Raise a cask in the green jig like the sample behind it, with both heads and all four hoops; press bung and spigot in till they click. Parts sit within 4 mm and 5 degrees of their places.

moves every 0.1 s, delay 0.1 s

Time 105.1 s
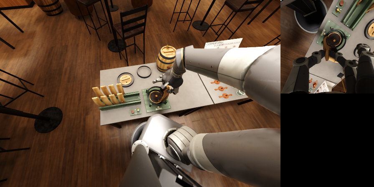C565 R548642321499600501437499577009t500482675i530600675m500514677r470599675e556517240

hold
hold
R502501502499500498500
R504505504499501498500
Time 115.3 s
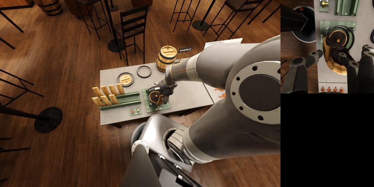C565 R544665320500600500483500599028t500473675i530614666m500525678r470615665e542519258

R500499500i500506495
R499493500i500505496r500504497
R497486501r500502498
R489478503i500505496
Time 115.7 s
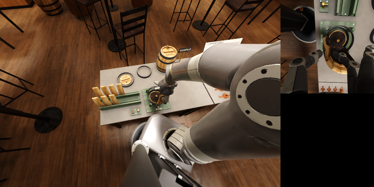C565 R543662320500600500483500599029t500473675i530620661m500525678r470624657e543518256

R479475506i500503497
R466479510
R454486514i500503497
R447493516
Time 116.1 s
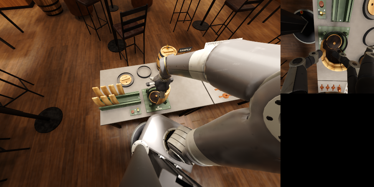C565 R532653324500600500483500599029t500473675i530621660m500525678r470624657e546518251

R444498517
R443501517e465507517
R443501517
R442501517
